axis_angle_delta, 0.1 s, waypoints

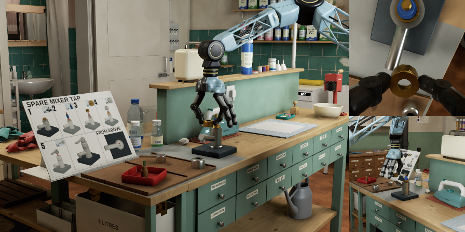R 699 337 160, 1 0 -100, -95 -31 -1, 34, tips 0 -33 175, 30 95 176, 0 24 177, -30 95 176. Camera -391 1740 482, 66 -73 -17, -74 -67 0

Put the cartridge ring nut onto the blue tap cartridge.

position: 2.4 -6.8 5.7; rotation: -0.01 0.01 1.00 18.4; gripper: 2.0; thumb: 0.0 2.0 -0.7; index: 0.0 0.0 0.0; middle: 0.0 -3.1 -1.3; ring: 0.0 0.0 0.0
